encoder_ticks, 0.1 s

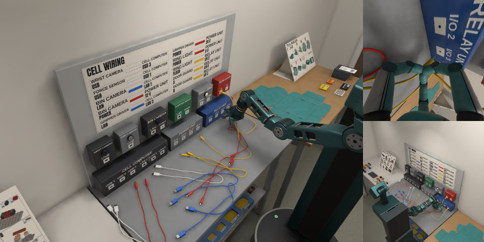R joints 103 54 54 10 -98 37, -83 -654 39, -38 -59 -71, -65 -38 66, 0, tips 0 -10 137, 5 3 134, -8 5 138. Torso joints 534. Base. Camera 1056 7 976, -58 -55 -61, -69 72 1
3215,2667,2666,2158,932,2471,0,0,-10,137,5,3,134,-8,5,138,534,0,0,2048

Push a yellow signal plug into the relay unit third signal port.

3215,2667,2666,2159,932,2471,0,0,0,130,-4,-2,128,6,-3,126,534,0,0,2048
